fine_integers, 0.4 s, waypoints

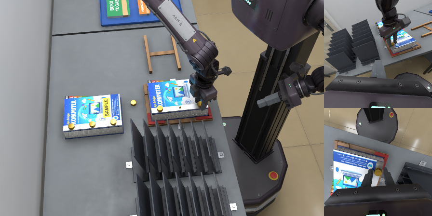R 263 -47 80, 0 0 -100, 14 99 0, 30. L 154 126 187, 75 -43 -51, -63 -69 -35, 0. Base. Camera 878 563 1252, -34 -47 -82, -81 58 0
26262,-4722,8026,2180,31325,-24,3030,15406,12636,18733,23893,-12221,15369,0,0,0,0

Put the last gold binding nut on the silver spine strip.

26283,-4727,8050,2226,31324,-31,30,15409,12637,18733,23893,-12208,15360,0,7,-2,0
